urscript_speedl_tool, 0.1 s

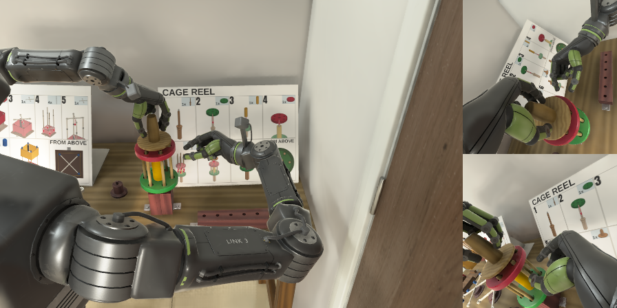R -106 638 861, -94 34 -6, -6 1 100, 13, tips 15 28 124, 15 68 126, 6 44 74, -10 40 66, -22 39 60. L -191 564 855, 0 100 0, -72 0 -69, 36, tips 15 -21 124, 24 -72 125, 6 -72 125, -9 -41 64, -21 -39 57. Base. Camera 836, 1 60 80, 100 -1 0

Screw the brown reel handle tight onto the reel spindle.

speedl(in_tool([0.000, 0.000, 0.000, 0.00, 0.00, 0.00]), a=5) # right
rq_move(221) # right
set_thumb([0.000, 0.000, 0.000]) # right
set_index([0.000, 0.000, 0.000]) # right
set_middle([0.000, 0.000, 0.000]) # right
set_ring([0.000, 0.000, 0.000]) # right
set_little([0.000, 0.000, 0.000]) # right
speedl(in_tool([-0.001, -0.006, -0.002, -0.02, 0.01, -2.08]), a=5) # left
rq_move(170) # left
set_thumb([0.000, -0.028, 0.000]) # left
set_index([-0.001, 0.028, 0.001]) # left
set_middle([0.010, 0.032, 0.000]) # left
set_ring([0.000, 0.000, 0.014]) # left
set_little([0.002, 0.001, 0.011]) # left
set_base([0.000, 0.000, 0.00])
